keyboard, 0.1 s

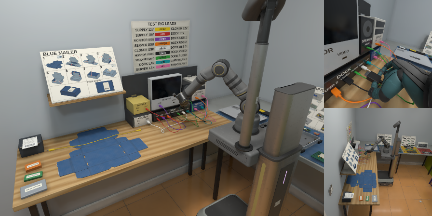R 147 630 1428, -35 82 46, 80 0 60, 9, tips 16 24 91, 15 53 92, 6 38 52. Base. Camera 753, 0 40 92, 100 1 0

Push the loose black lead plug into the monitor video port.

> a5 r2 w13 e1 x9 thumb 1 2 -2 index 1 -2 -2
